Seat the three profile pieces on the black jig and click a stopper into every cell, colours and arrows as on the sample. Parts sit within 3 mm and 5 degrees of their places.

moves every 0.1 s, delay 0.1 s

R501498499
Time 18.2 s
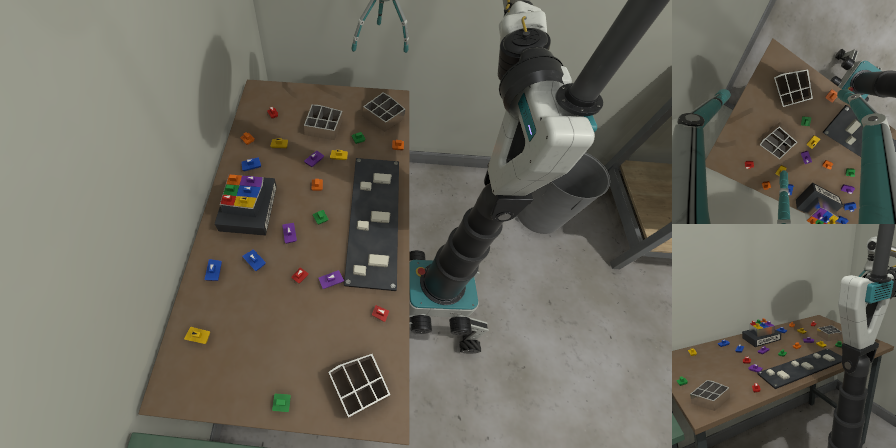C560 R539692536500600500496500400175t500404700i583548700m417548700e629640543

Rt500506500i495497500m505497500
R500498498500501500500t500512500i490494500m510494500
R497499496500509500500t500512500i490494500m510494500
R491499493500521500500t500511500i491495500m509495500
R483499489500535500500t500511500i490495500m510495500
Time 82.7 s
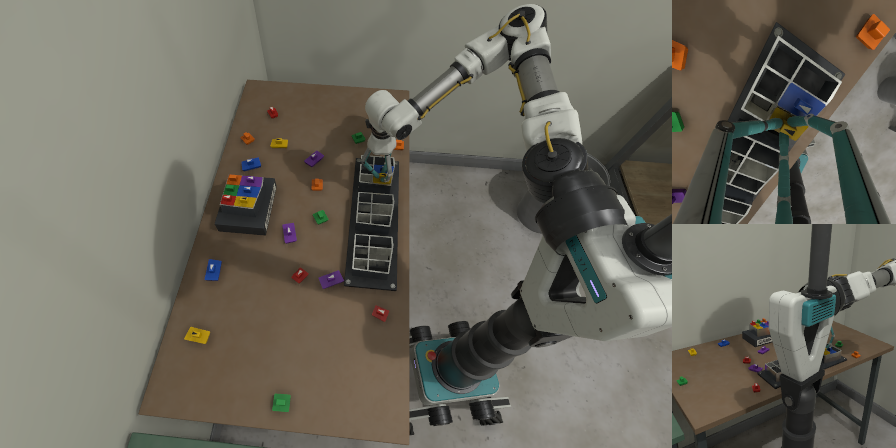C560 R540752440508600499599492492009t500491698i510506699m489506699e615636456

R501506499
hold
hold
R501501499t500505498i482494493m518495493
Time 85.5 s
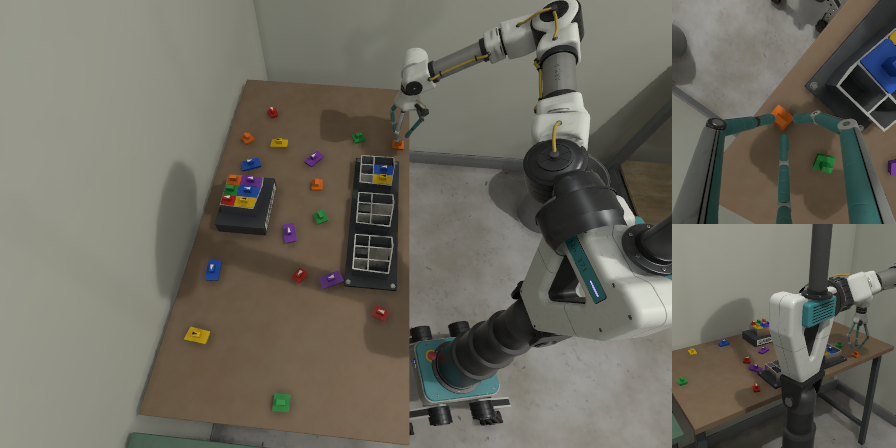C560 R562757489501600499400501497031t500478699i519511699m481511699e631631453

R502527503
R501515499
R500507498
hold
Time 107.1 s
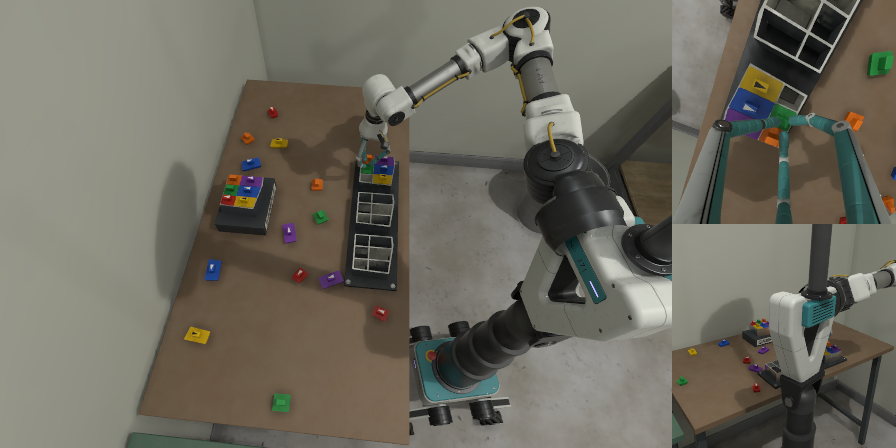C560 R526746451496600501403496525020t500485698i515508699m485509699e615639456

R450497490498547498500t500494501
R447499490499550499500t500497501i502501500
R446501489499551499500
R446506489499551499500
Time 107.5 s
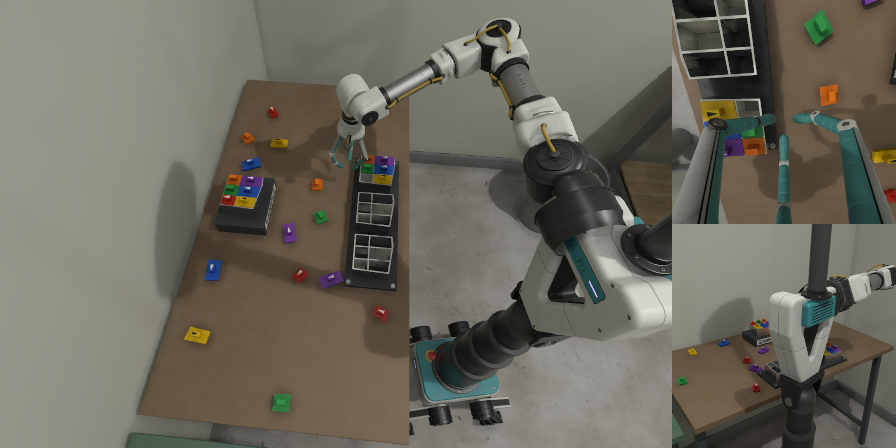C560 R508746448498600500433499574031t500478700i519511699m481511699e598646456

R447517489499551499500
R450528490500549499500
R460537491501540499500
R471540493501529500500e463520485
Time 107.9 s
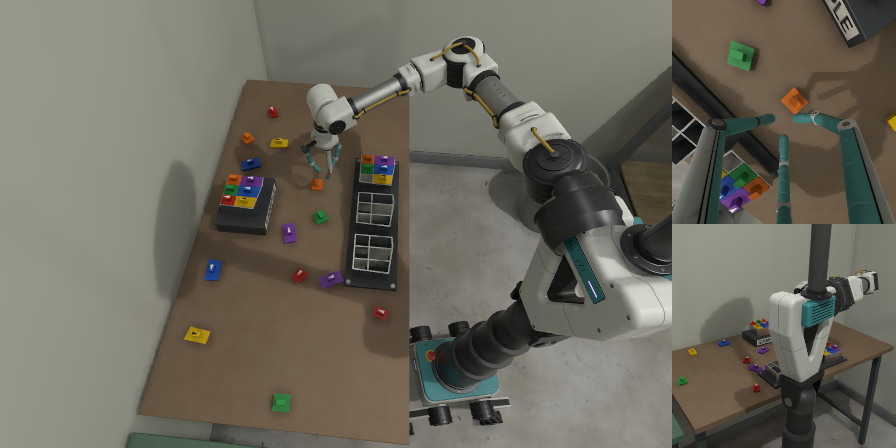C560 R491755444501600499485501599031t500478700i519511699m481511699e579656451

R485535496501516500500
R494526498501507501500
R499515499
R501507499
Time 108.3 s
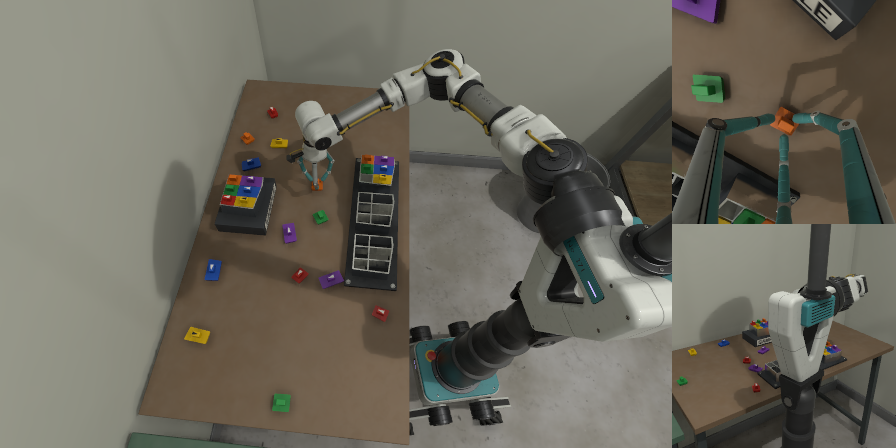C560 R486765444501600500499500600031t500478700i519511699m481511699e573659449

R501501500500500501500
hold
hold
hold
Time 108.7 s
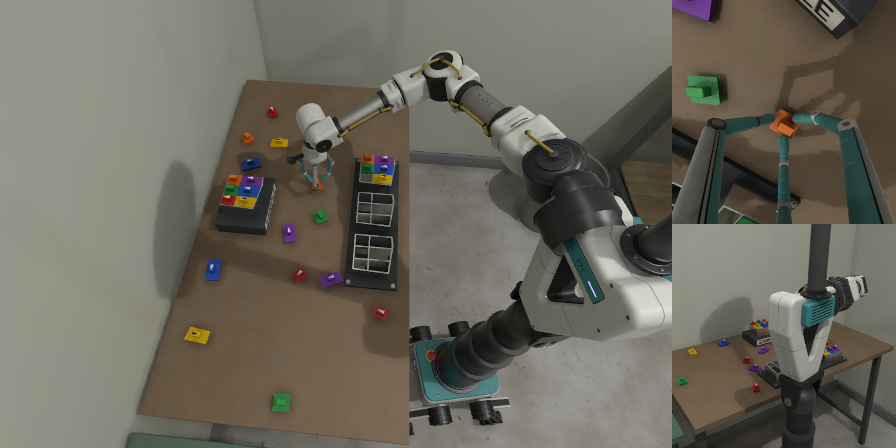C560 R486766444500600500500500600031t500478700i519511699m481511699e573660448

hold
R502499498t500505500i496498500m504498500
R503499498
Rt500505500i496498500m504498500
Rt500505500i496498500m504498500
Rt500505500i496498500m504498500
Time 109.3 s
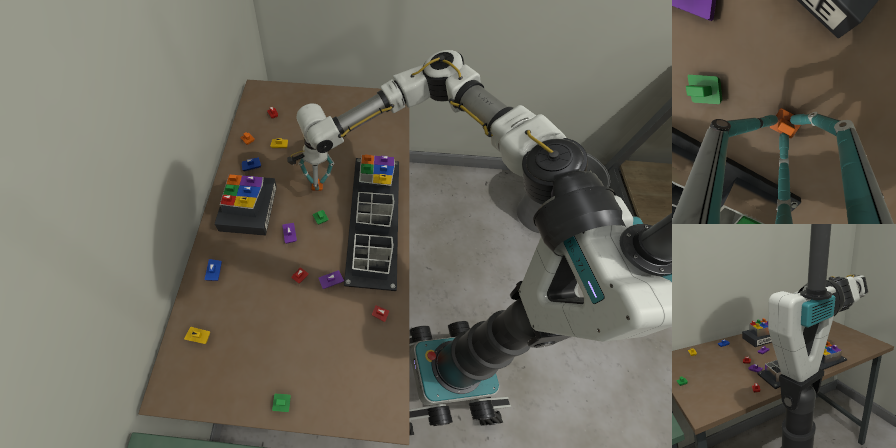C560 R487766444500600500499500600022t500483700i515509699m485509699e573660449

Rt500505500i496498500m504498500
Rt500505500i496497500m504498500
Rt500503499i496497499m503498499
Rt500509496i488493495m511493495
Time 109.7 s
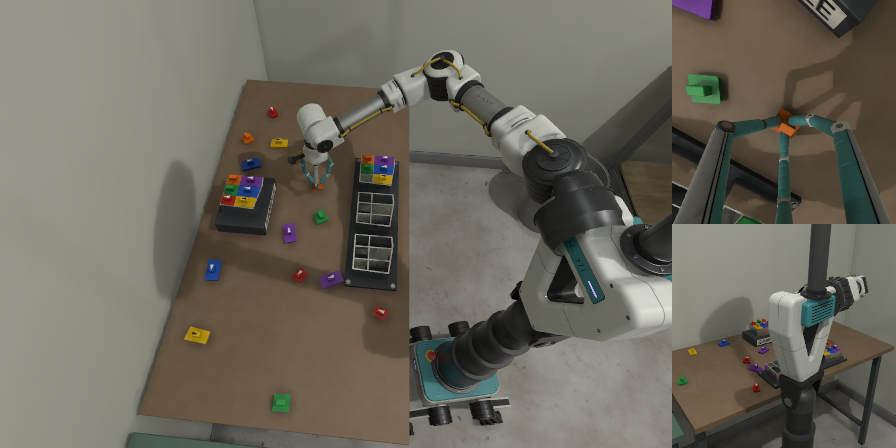C560 R487766444500600500499500600014t500488700i512507700m488507700e573660449

R501497499t500515493i481489491m518489491
R502490498t500516494i479488491m520488491
R504480495501497500500t500514495i480488491
R511466483501489500500
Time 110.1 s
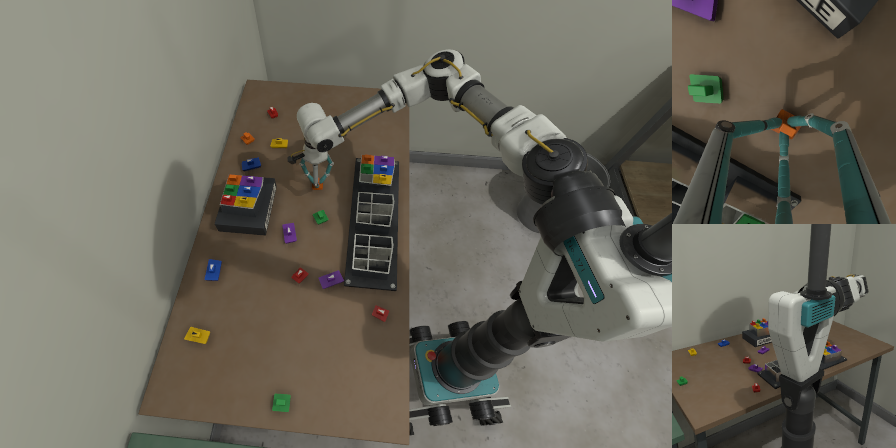C560 R487765443500600500499500600010t500490698i511507699m489506699e574660449

R519456469500479500500
R530452451500468500500m519489492
R539456439500459500500
R543468431500454500500
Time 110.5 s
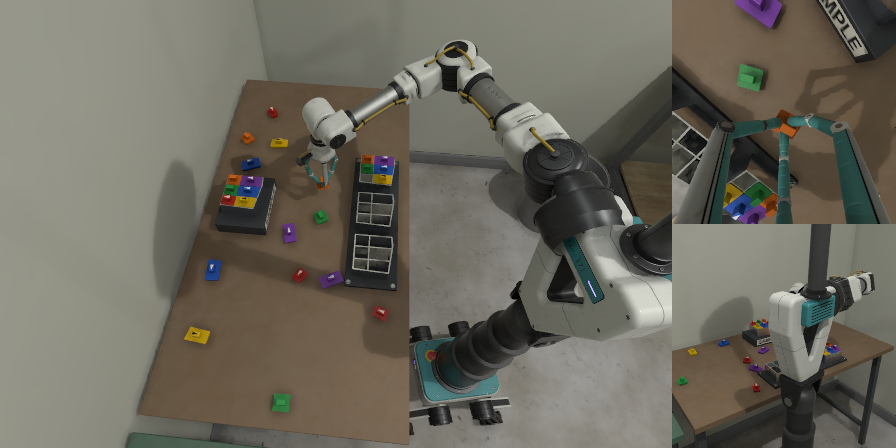C560 R494751432500600501472499596010t500490698i511506699m490506699e580655452

R544481429499452499500i479489491
R545492428499452499500
R544497428499452499500
R545499429500452499500
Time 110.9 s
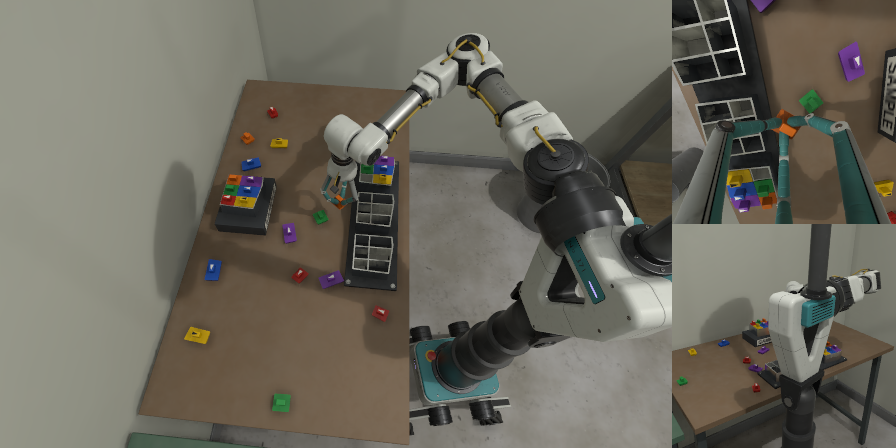C560 R508744408499600500425499566010t500490698i511506699m489506699e586652454

R542500431500454499500m520490491
R535503444500462499500
R526506459499473499500
R515510477499485499500
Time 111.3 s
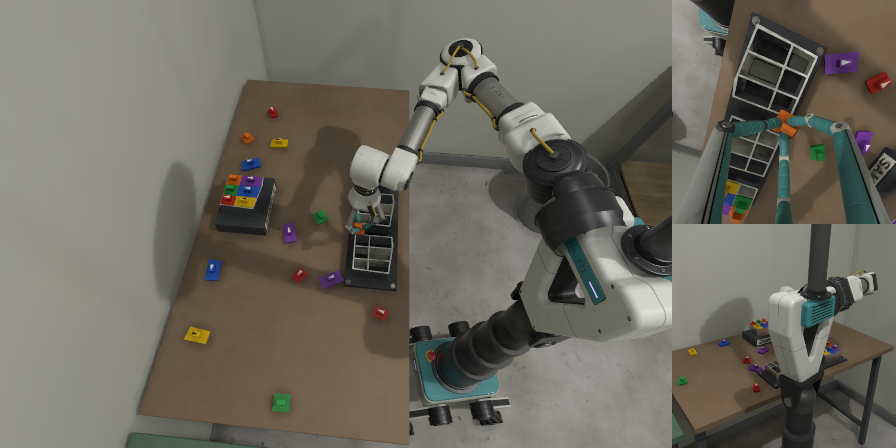C560 R522745386499600501402499519010t500491698i511506699m490506698e583655453

R508512489499493499500
R502509496
R501505499t500512496i478490491
hold
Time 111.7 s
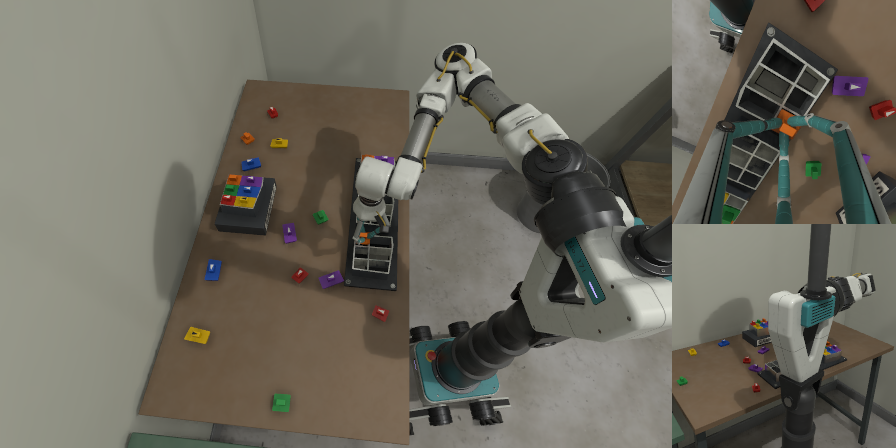C560 R524749382500600500400500510010t500491698i511506699m490506698e580657452

hold
hold
Ri478490490m521491491
hold
hold
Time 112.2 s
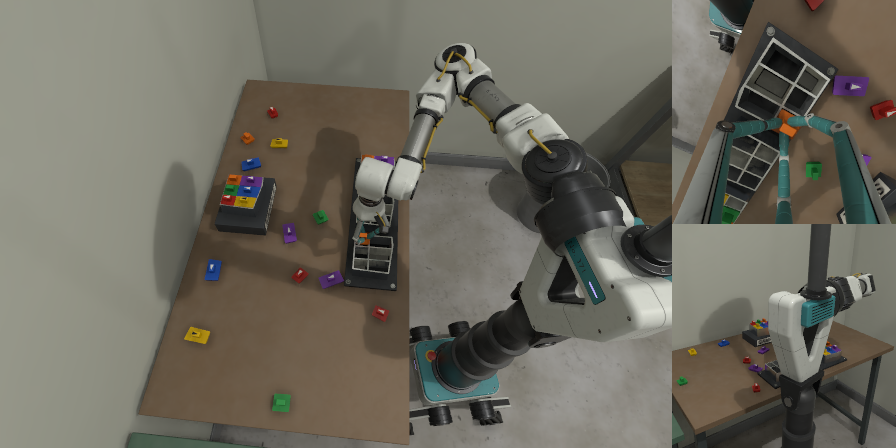C560 R525749382500600500400500510010t500491698i511507699m490506698e580657452

R500499499
hold
hold
R501499499
hold
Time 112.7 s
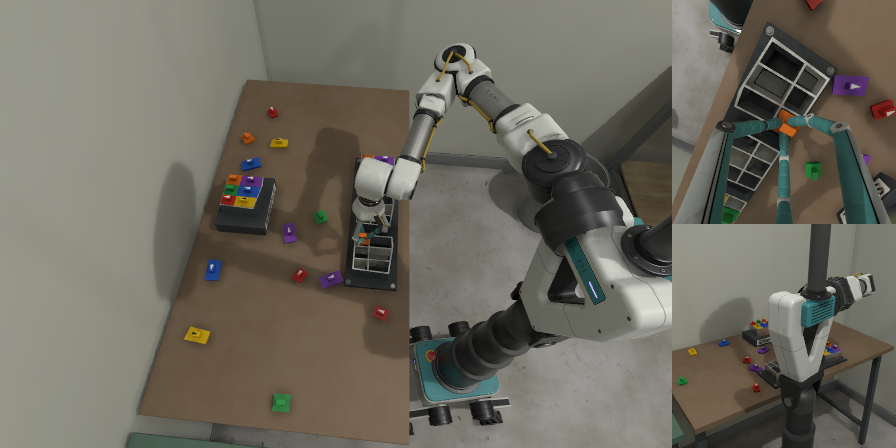C560 R524750382500600500401500510010t500491698i511507699m490506698e580657452

hold
R502501500
R501503500500501501500
R501506500
R501508499e500497500
R501508499
